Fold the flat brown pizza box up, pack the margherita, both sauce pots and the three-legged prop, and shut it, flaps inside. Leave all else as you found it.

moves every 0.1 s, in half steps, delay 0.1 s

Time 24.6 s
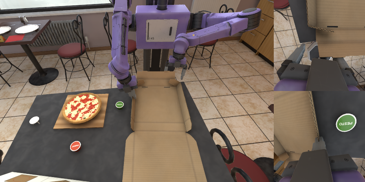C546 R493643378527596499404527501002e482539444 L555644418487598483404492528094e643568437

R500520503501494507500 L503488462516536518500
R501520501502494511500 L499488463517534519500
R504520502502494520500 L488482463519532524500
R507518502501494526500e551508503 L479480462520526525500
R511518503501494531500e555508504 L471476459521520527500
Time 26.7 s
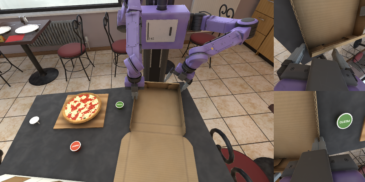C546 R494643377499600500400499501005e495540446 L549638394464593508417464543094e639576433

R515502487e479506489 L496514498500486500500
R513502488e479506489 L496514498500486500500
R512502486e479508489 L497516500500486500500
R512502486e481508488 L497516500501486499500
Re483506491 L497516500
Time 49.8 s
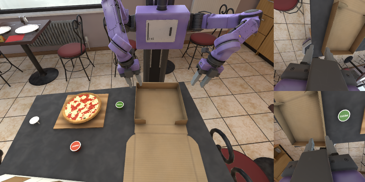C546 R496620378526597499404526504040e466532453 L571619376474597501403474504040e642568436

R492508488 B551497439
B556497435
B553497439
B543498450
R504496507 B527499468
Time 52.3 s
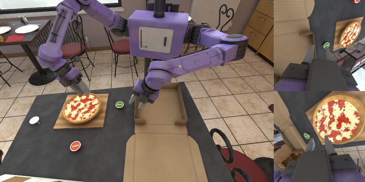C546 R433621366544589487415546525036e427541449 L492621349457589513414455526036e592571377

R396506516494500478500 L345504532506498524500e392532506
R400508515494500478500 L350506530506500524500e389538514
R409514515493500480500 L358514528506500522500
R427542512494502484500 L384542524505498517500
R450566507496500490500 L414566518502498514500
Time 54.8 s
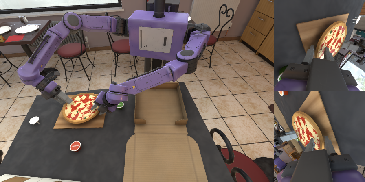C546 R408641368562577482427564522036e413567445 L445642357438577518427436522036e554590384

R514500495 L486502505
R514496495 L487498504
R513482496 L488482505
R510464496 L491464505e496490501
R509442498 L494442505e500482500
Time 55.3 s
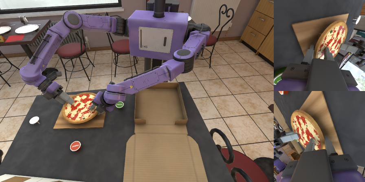C546 R409640368561577482426564522037e413565446 L443640357439577518426436521037e551590385

R509428498 L495428507
R507416496 L497416506
R507416499 L495416507
R506438497 L495440507
hold
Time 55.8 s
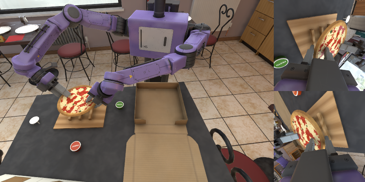C546 R409624368561577482426564522037e414558449 L443624357439577518426436522037e551583386

R506490497 L496490504
hold
hold
hold
hold
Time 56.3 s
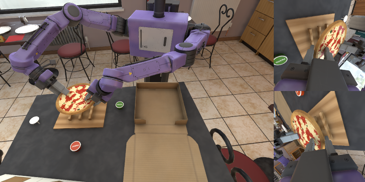C546 R410623367561577482426564522037e415558449 L443623357439577518426436522037e551582386

hold
R541500504499506499500 L532502503501506501500
R577502508499512499500 L566504502501512501500
R611502513499516499500 L599504500501516501500
R621500515500516500500 L609502499501518501500e603506459
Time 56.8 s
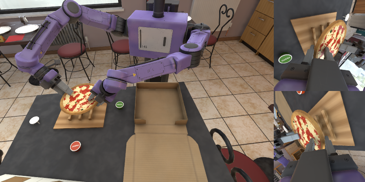C546 R419624369561577478428564525037e415552454 L451624357439577521427436525037e561582381

R620502516500516500500 L608504500500518500500e599510467
R614506516501518499500 L602506500500520500500
R610506514501518499500 L601506498500520500500
R613504514500518497500 L601504498500518500500
R614504513499516499500 L603504498500518500500e581510492
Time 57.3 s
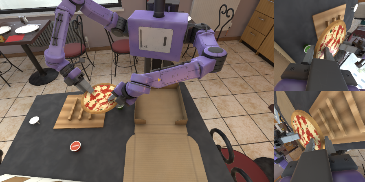C546 R441625371557577472431564534037e419543459 L472625356442577528431436533037e578583376

R615504515499516499500 L603504498500518500500e580514496
R613504514500516500500 L602506500501518499500
R610504514500516500500 L600506501501518499500
R610506514500516500500 L600506501501518499500
R613506514500516500500 L602506500500518500500
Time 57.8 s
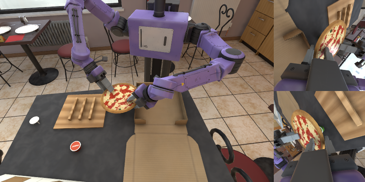C546 R465626374553577465436564542037e426535461 L494627355446577535436436542037e596585375

R613506514500516500500 L601506498500518500500e569512514
R611506513499516499500 L601506498500518500500
R611504513499516499500 L599506500501518499500
R611504513499516499500 L599504500501518499500
R610504514500516500500 L599504500500518500500
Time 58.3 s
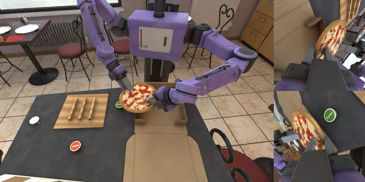C546 R492628377548577458442564550037e438529457 L517628355451577542442436550037e613586379

R608506513500516500500 L596506499500518500500e555508523
R601512511500514500500 L591512499500516500500e547512519
R589522512499512499500 L581522500501514499500
R562536509499508499500 L557534500501510499500
R537548505 L533550500501508499500
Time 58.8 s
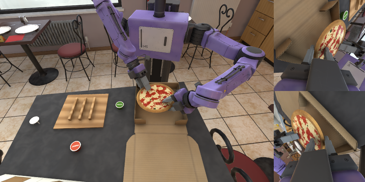C546 R513632380543577453447564556036e450528448 L536632354456576547448435556036e623588383

R514554501 L513556502
R504550499 L503552500
R500534500 L500536503
hold
hold
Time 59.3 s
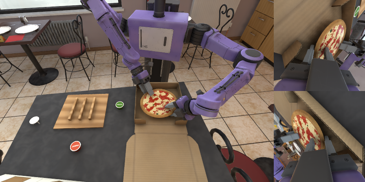C546 R514641380543577453448564556037e447535440 L537641354457576548449435556036e623591384

R500500503500502500500
R500500500
hold
hold
R500498500
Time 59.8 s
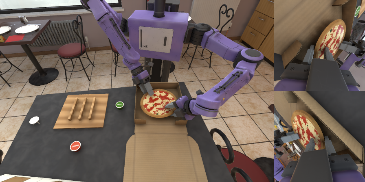C546 R514641380543577452448564557037e447535439 L537641355457576548448435556036e623591384

hold
Re489506499
Re476514497
Re463524495
Re458530495
Re451536493
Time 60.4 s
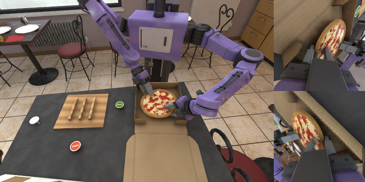C546 R514641380543577452448564557037e444537439 L537641355457576548448435556036e623592384

Re445544493
R500500500500500500511e444550491 L500498500500500500511
R500500500501500501500e465532494 L500500500496500498500
R499502501504500502500e494506497 L501502499494500497500
R499502501507498505500e520482501 L501502499493500495500
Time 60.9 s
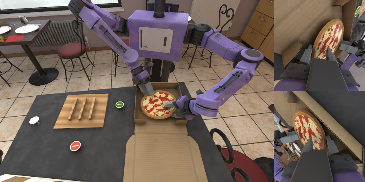C546 R514641380542577453448563557048e434545438 L537641354457577547448436557048e623592384

R500502503508498506500 L504502499493500493500
R500504503508500509500 L503502497493500493500
R497504503508500509500 L501502499490500492500
R496506504512500511500 L501504499488500489500
R496506504514500512500e568460506 L501506499485500486500
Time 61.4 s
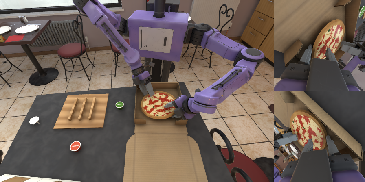C546 R514642381538582458445557561047e441540438 L538642354461582543445442560048e623590384

R497506503516502515500 L503506497484500485500
R499506501518502517500 L503506497481500485500
R497506506519500518500 L503506494480500483500e497494497
R494508505520498517500 L503506494480500481500
R493506507518500517500 L505506493481500482500
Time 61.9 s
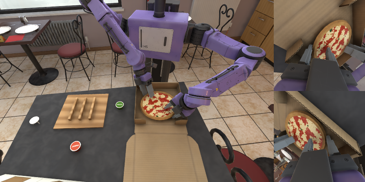C546 R513643381528591468439542567048e447538437 L538644353471591531439458567048e623588383

R494506508516500515500 L507504493484500485500
R494504511515500514500 L509504492485500486500
R492498510514500512500 L509498492486500488500
R494464508514500512500 L507464493486500488500
R496420504514500512500e496480528 L503420494486500488500
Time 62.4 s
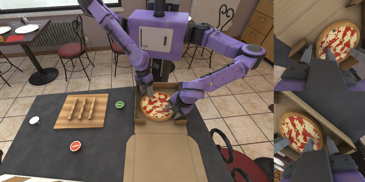C546 R512643383517596480435526571048e447540434 L540643351483597520435474571047e622585383

R499384501515500514500e498470537 L501384499486500488500
R500376503515500514500e505470536 L500376503485500486500
R501408501512500511500e509478522 L500408503488500489500
R501452501
hold
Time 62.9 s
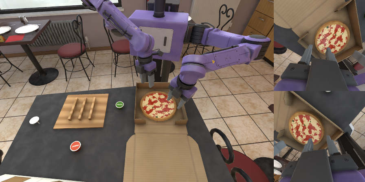C546 R511623384510599489433515573048e448535440 L540623352490599510433486573047e620575383

L500500497
hold
hold
hold
L499500501
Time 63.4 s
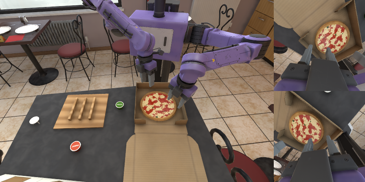C546 R511622384509599490433514573048e448535440 L540622351491599510433486573047e620574384

R499500501 L499500501
L500498503
hold
hold
L500500500
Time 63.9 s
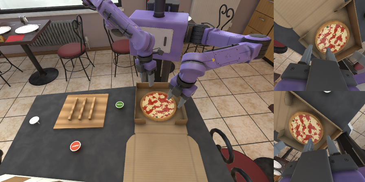C546 R511622384509599490433514573048e448535440 L540622352491599510433486573047e620574384

hold
R477496507501496501500 L477502504501492499516
R427488523503486503500 L431504516499478496500
R376482539503478506500e411500569 L384506526497462494500e409476471
R345478548504472504500e396504591 L355506533495452491500e383472471
R337478552504470507500e401510600 L345508537495450491500e369472478
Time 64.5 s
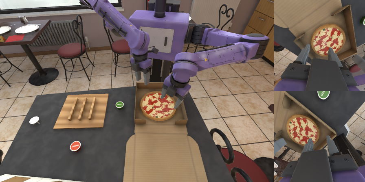C546 R499620388508599491427512568048e436535449 L528623354492599509423488563063e608570380

R342478551505470506500e408518604 L349508536495448491500e360470488
R346478553505470509500 L354508535495448494500e356474501
R344478551505470509500e417546605 L354508535495448494500e351478513
R343478553505468509500e410574597 L352510536495450494500e349486526
R340478552505470509500e409600590 L357514535495452494500e348496537
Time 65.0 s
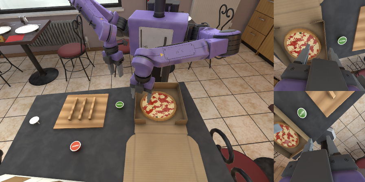C546 R468616397506600495415508552048e420539468 L500625360496600504406495534063e583566379

R343480550507470510500e429596585 L377526530496458496500e369510540
R352480547507474510500e457572581 L414544521497470497500e405524532
R386482538505480509500e487532566 L447556513499480499500e439530519
R434488522e499506541 L476544506e470524508
R474494510
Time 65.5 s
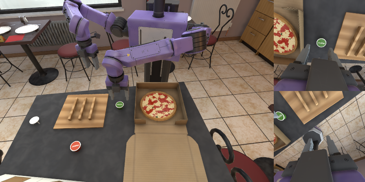C546 R434611408502600498405502532048e406557489 L475633366501600501400501505063e555569386

hold
L500500497499500501500
hold
hold
hold
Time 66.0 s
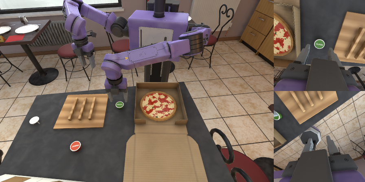C546 R432611409500600499405501532048e406556489 L474634366500600500400500504063e555569386

hold
hold
L501500499
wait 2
L501520499
L501540499
L501558499
L500560500
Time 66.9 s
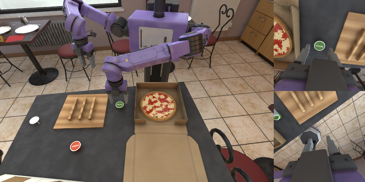C546 R432611409500600499405500532048e406556489 L474638366500600500400500504063e555571386

L500544500e497526494
hold
hold
hold
hold
L500500500500500500472
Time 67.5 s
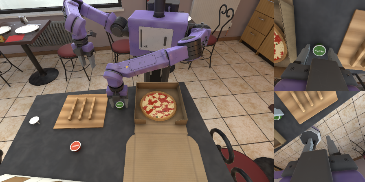C546 R432611409500600499405500532048e406556489 L474645366500600500400500504063e555575385

hold
hold
hold
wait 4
L501476499
L501436499
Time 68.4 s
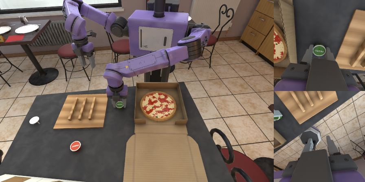C546 R432611409500600499405500532048e406556489 L474645366500600500400500504042e555575385

L511406506500504500500
L529402523500508500500e538444498
L556426544500518500500e566448486
L583456565500526500500e595454479
L605478581501534499500e610460479
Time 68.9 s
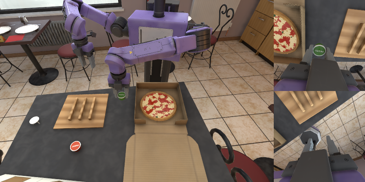C546 R432611409500600499405501532048e406556489 L480629370499600499401500511042e561565385

L617490591501538499500e616468482
L622494594503538497500e614476489
R500500500 L622496597503538497500e612482496
L601498579503532497500e589490500
L563498549e552496501
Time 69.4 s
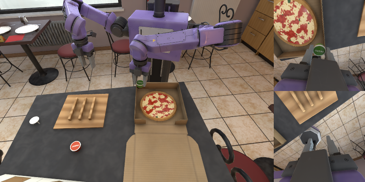C546 R432611409500600499405501532048e406556489 L505626389499600500407499537042e585558382

hold
L504500504500502497500
hold
hold
B500500504
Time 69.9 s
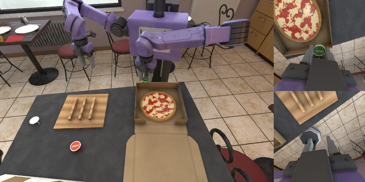C546 R432611409500600499405500532048e406556489 L510626394500600500410500543042e591557382

B500500515
B500500533
R503500497 B500500550
L504500499 B500500563
B500500570
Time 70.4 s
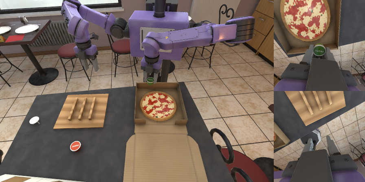C546 R440611399500600499402501522048e406556479 L518626392501600500406501534042e599557387

R501498499 L504500499 B500500574
B500500573
B501500567
B501500556
L499500501 B501500542
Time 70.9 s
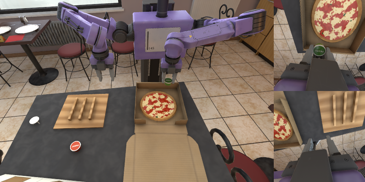C546 R463611378500600500400500498048e411556448 L541626390500600500400500510042e621558405

R499500501 B500500525
R497500503
R496500504 L496498501
hold
L499500499
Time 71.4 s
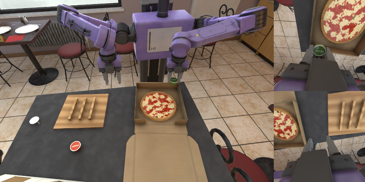C546 R469611374500600499400500492048e414556437 L547626391500600500400500504042e627557413

hold
hold
hold
R500500500
hold
hold
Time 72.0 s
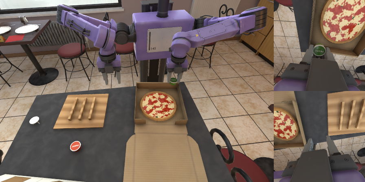C546 R469611374500600499400500492048e414556438 L547626391500600500400500504042e626557412

hold
L500532500
L500562497500502500500
L500584497e497544479
L499578496e500548479
L499564499e498540483
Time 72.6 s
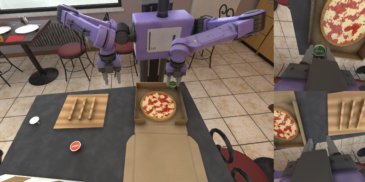C546 R469611374500600499400500492048e414556438 L547636390501600500400501505042e626563409

L500550500
L501530501
hold
hold
hold
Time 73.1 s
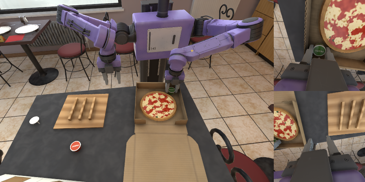C546 R469611374500600499400500492048e414556438 L547645390500600500400500505042e625567408

L500500500500500500510
L500500500500500500508
hold
hold
L500492500
L501452501
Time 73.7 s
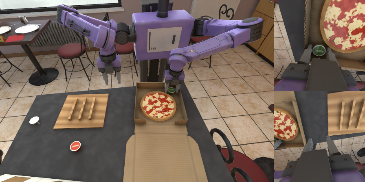C546 R469611374500600499400500492048e414556438 L547644390500600500400500505050e625567408

L508410500e513456523
L531390502e538450539
L561400502500496500500e561462550
L605424500500494500500e591476569
L639446499500492500500e613498584
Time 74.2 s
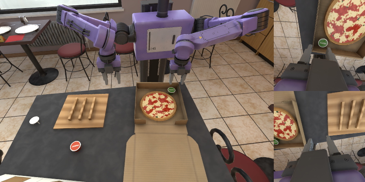C546 R469611374501600499400501492048e414556438 L553627390500600499400500504050e630559413

L661462500501492499500e624516599
L668468502501490499500e616528608
L668468502501490499500e603534614
L667468503501490499500e587540615
L667468503503490497500e575550610
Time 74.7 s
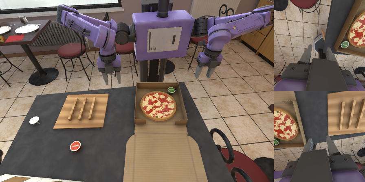C546 R469611374501600499400501492048e414556438 L586618390499600499400499497050e655562434

L668468502503490497500
L670468500500490497500
L661472503500490497500
L613480503
L559490503
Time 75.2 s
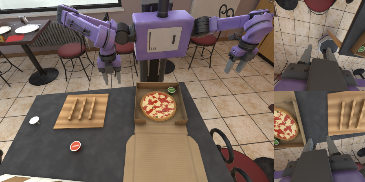C546 R470611374501600499400500492048e414556438 L624611391499600499401498489050e669575460

hold
hold
hold
hold
R499500496499500501500
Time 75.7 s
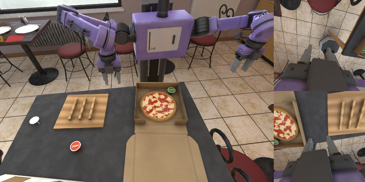C546 R469611374500600499400500492048e414556438 L626611391500600500401500489050e669575461

R494502484494502503500
R486504467486502505500
R477504448476504506500
R470502428466504510500
R461500409457504512500
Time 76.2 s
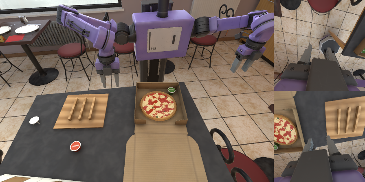C546 R467612368498600490400497493048e414556437 L626611391500600500401500489050e669575461

R453494391450504516500
R448484377442502517500
R446470365434500519500e500502494
R448454358428496519500e502500496
R454438356424494517500e500502494
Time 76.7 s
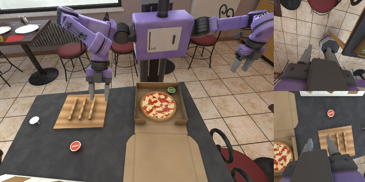C546 R457609343486587453401484499048e413558436 L626611391500600500401500489050e669575461

R465424359421488514500e499508493
R479412366420482510500e500506492
R495404378422476506500e500504492
R511402393428470498500e503502489
R529408409437464492500e504502486
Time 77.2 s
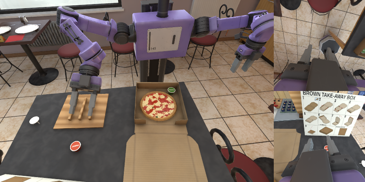C546 R451590312490543410403476499048e415557434 L626611391500600500401500489050e669575461

R544418426447456486500e507502483
R555436442460450482500e510500481
R563456459475444482500e511498479
R566480475493442480500e513498475
R564506491511442482500e514498474
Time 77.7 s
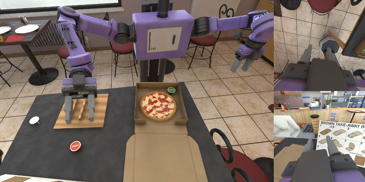C546 R461577300523517404405484474048e417557430 L626611391500600500401500489050e669575461

R555534504528446486500e516498472
R540556515543452491500e517498471
R524572524555460496500e519498470
R506584530567470499500e522498467
R485590535573482507500e523498466
